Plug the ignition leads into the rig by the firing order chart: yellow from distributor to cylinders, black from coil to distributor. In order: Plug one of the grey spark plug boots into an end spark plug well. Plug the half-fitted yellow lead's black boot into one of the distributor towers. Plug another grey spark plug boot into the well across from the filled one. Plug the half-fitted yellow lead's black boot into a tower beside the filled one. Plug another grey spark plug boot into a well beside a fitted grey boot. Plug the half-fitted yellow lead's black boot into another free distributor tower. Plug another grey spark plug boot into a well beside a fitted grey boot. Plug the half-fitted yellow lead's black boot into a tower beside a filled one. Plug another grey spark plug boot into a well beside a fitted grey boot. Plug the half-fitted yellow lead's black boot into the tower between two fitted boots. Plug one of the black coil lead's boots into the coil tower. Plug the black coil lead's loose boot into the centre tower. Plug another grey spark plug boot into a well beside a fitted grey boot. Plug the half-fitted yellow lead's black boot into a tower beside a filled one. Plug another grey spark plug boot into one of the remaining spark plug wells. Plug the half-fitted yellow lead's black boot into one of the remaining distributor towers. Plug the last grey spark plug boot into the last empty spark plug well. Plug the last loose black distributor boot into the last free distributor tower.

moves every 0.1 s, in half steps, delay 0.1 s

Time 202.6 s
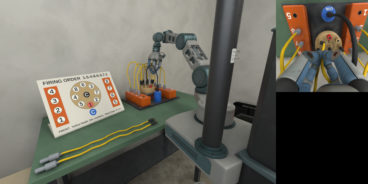C516 R531531505487599508404486525000t500493660i509500660m500511658r487500658e574481453

hold
hold
hold
hold
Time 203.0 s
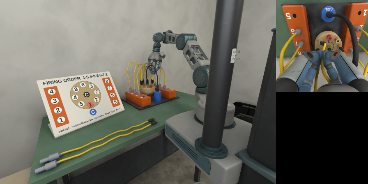C516 R531532505487599508404485525000t500493660i509500660m500511658r487500658e575481453

Rt500535472i454500457m500457461r545500460
R500500500t500515486i475500478m500477481r526500480
Rt500491497i505500495m500504497r498500496
Rt500481500i517500498m500516500r486500500
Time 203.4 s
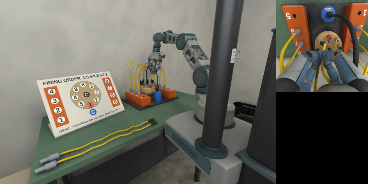C516 R531531505487599508404485525000t500492658i510500658m500511657r487500657e575481453

R499500502t500479500i517500500m500517501r485500501e505498494
Rt500486500i513500501m500516501r485500501e506498492
Rt500496499i506500501m500508501r490500500
Rm500501500r494500500
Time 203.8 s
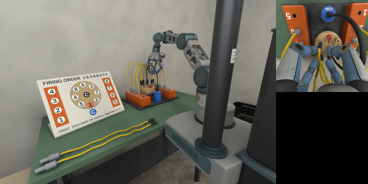C516 R531532505487599508404486526037t500472657i525500657m500528657r472500657e575481452

R500502500504498502500m500497500
R503506499507494503500i501500500m500497500r499500500e525524498
R504508500509492504500r501500500
R503508497508492506500r502500500
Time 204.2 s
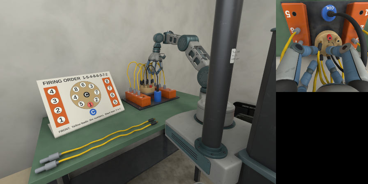C516 R531533505486598510404484522035t500473657i527500658m500527657r468500657e578484452

R498510499508492506500r503500500
R501510498508492506500r504500500
R501510498508492506500e519528493
R501512498506492505500e518528490
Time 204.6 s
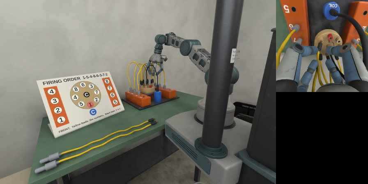C516 R531534505481597516404479516034t500473657i527500657m500527657r471500657e582490452

R501512498506492505500e514530493
R501512498509492504500r501500500e512534492
R500510500509492504500e510534492
R501508498508492506500e513532491
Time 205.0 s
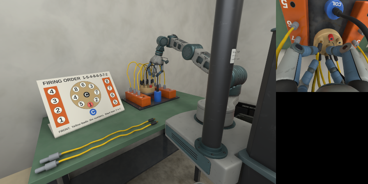C516 R531537505477595520404475509034t500473657i527500657m500527657r473500657e585497450

R502510501506492505500e513532491
R503510499508492506500
R501512498509492504500
R501512498509492504500
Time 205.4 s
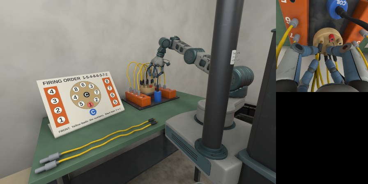C516 R531539505472593524404470501034t500473657i527500657m500527657r473500657e587503449

R500510500506492505500
R503510499506492505500
R501512498509492504500
R501512498509492504500
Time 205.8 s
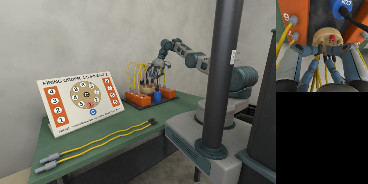C516 R531541505467590528406467494034t500473657i527500657m500527657r473500657e589510448

R500510500508492506500e521516444
R503508499508492506500e523506431
R503508497509494504500e513512447
R500510500507494503500t500504500i495500500m500495500r504500500e508516468
